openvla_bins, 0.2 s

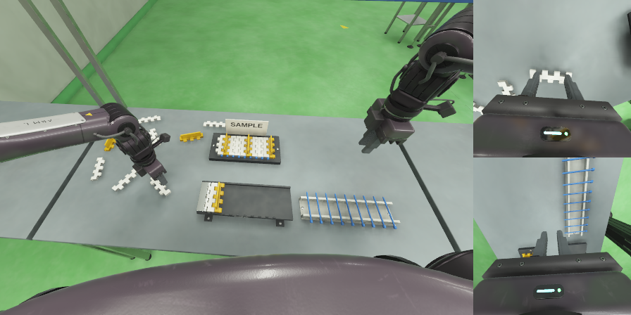R 366 -34 530, 0 57 82, -9 82 -57, 19. L -284 72 689, 0 56 83, 73 57 -39, 50. Base. Camera 666, 0 -56 -83

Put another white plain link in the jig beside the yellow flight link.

128 128 128 128 128 128 44 128 128 130 128 128 128 115 128 128 128
